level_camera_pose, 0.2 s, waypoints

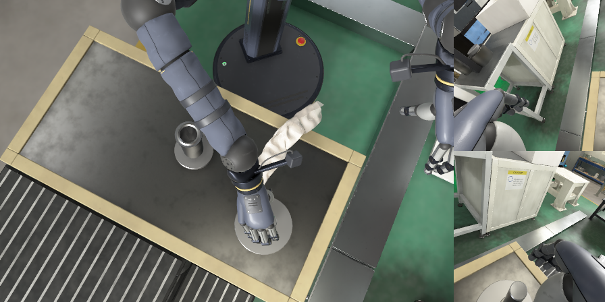R 109 859 55, 31 95 -2, 6 -3 -100, 89, tips 15 -5 125, 21 99 125, 4 99 126, -13 100 122, -28 99 105. L 356 639 178, 0 100 0, -31 0 95, 96, tips 15 12 123, 21 -106 124, 4 -106 125, -13 -107 122, -28 -104 102. Camera 1093, 1 97 24, 100 -1 0
R527715264531595498506497400089t500500500i500500500m500500500r500500500l500500500 L589660295500600500469500595096t500500500i500500500m500500500r500500500l500500500

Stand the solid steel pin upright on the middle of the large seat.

R526708270531595499506497400089
